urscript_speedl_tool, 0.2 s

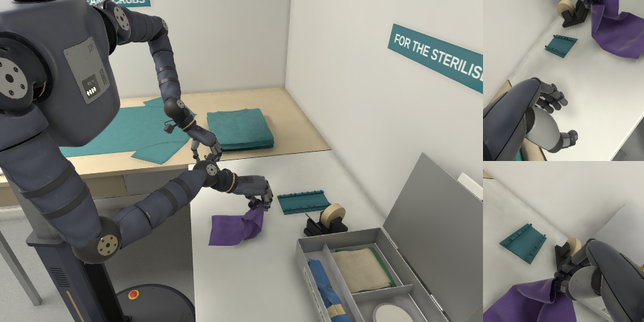R 56 650 739, 33 94 7, 92 -34 21, 0, tips 14 36 126, 21 51 126, 4 49 126, -12 47 122, -27 49 110. L -139 658 983, 0 100 0, -98 0 22, 45, tips 15 -17 124, 21 -77 125, 4 -76 125, -12 -77 121, -28 -80 109. Base. Camera 1611, -1 56 83, 100 1 0

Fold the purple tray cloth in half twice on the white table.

speedl(in_tool([0.000, 0.020, 0.011, 0.00, 0.00, 0.00]), a=5) # right
rq_move(255) # right
set_thumb([0.000, 0.000, 0.000]) # right
set_index([0.000, 0.000, 0.000]) # right
set_middle([0.000, 0.000, 0.000]) # right
set_ring([0.000, 0.000, 0.000]) # right
set_little([0.000, 0.000, 0.000]) # right
speedl(in_tool([0.000, 0.000, 0.000, 0.00, 0.00, 0.00]), a=5) # left
rq_move(137) # left
set_thumb([0.000, 0.000, 0.000]) # left
set_index([0.000, 0.000, 0.000]) # left
set_middle([0.000, 0.000, 0.000]) # left
set_ring([0.000, 0.000, 0.000]) # left
set_little([0.000, 0.000, 0.000]) # left
set_base([0.000, 0.000, 0.00])
